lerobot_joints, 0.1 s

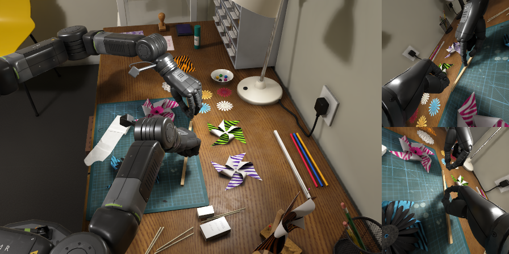R joints 113 29 -87 94 -102 58 -157, 621 -15 767, 1 2 -100, 71 71 2, 0, tips 33 78 95, 29 111 121, 6 40 64, -10 38 59, -22 37 54. L joints 107 43 -76 87 93 -51 -9, 678 125 802, 15 -17 -97, -62 75 -23, 0, tips 17 -49 122, 16 -56 126, 4 -52 123, -10 -40 66, -22 -40 60. Torso joints 78. Camera 520 -628 1454, 16 72 -68, 98 -22 0
{"right_j1.pos": 112.7, "right_j2.pos": 29.5, "right_j3.pos": -86.8, "right_j4.pos": 93.8, "right_j5.pos": -101.9, "right_j6.pos": 58.2, "right_j7.pos": -157.0, "right_grip.pos": 0, "right_thumb_x.pos": 33.1, "right_thumb_y.pos": 78.0, "right_thumb_z.pos": 94.9, "right_index_x.pos": 29.0, "right_index_y.pos": 111.0, "right_index_z.pos": 121.3, "right_middle_x.pos": 5.7, "right_middle_y.pos": 40.2, "right_middle_z.pos": 64.2, "right_ring_x.pos": -10.2, "right_ring_y.pos": 38.0, "right_ring_z.pos": 58.7, "right_little_x.pos": -22.1, "right_little_y.pos": 37.1, "right_little_z.pos": 54.4, "left_j1.pos": 106.8, "left_j2.pos": 43.2, "left_j3.pos": -76.2, "left_j4.pos": 86.7, "left_j5.pos": 93.5, "left_j6.pos": -51.3, "left_j7.pos": -9.3, "left_grip.pos": 0, "left_thumb_x.pos": 17.1, "left_thumb_y.pos": -49.1, "left_thumb_z.pos": 121.6, "left_index_x.pos": 16.0, "left_index_y.pos": -56.2, "left_index_z.pos": 125.9, "left_middle_x.pos": 4.0, "left_middle_y.pos": -51.9, "left_middle_z.pos": 123.4, "left_ring_x.pos": -9.9, "left_ring_y.pos": -40.3, "left_ring_z.pos": 66.4, "left_little_x.pos": -21.7, "left_little_y.pos": -39.5, "left_little_z.pos": 59.8, "t1.pos": 77.5}

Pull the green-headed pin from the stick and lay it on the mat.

{"right_j1.pos": 112.7, "right_j2.pos": 29.0, "right_j3.pos": -87.2, "right_j4.pos": 93.2, "right_j5.pos": -101.6, "right_j6.pos": 59.0, "right_j7.pos": -157.3, "right_grip.pos": 0, "right_thumb_x.pos": 33.1, "right_thumb_y.pos": 78.0, "right_thumb_z.pos": 94.8, "right_index_x.pos": 28.0, "right_index_y.pos": 106.1, "right_index_z.pos": 123.2, "right_middle_x.pos": 5.6, "right_middle_y.pos": 39.8, "right_middle_z.pos": 64.8, "right_ring_x.pos": -10.2, "right_ring_y.pos": 38.1, "right_ring_z.pos": 58.7, "right_little_x.pos": -21.6, "right_little_y.pos": 37.3, "right_little_z.pos": 54.7, "left_j1.pos": 107.4, "left_j2.pos": 43.1, "left_j3.pos": -75.9, "left_j4.pos": 86.5, "left_j5.pos": 93.8, "left_j6.pos": -52.2, "left_j7.pos": -9.1, "left_grip.pos": 0, "left_thumb_x.pos": 16.0, "left_thumb_y.pos": -51.0, "left_thumb_z.pos": 120.8, "left_index_x.pos": 16.1, "left_index_y.pos": -56.3, "left_index_z.pos": 125.7, "left_middle_x.pos": 4.3, "left_middle_y.pos": -49.9, "left_middle_z.pos": 122.5, "left_ring_x.pos": -10.2, "left_ring_y.pos": -40.4, "left_ring_z.pos": 66.5, "left_little_x.pos": -21.5, "left_little_y.pos": -39.6, "left_little_z.pos": 59.9, "t1.pos": 77.1}
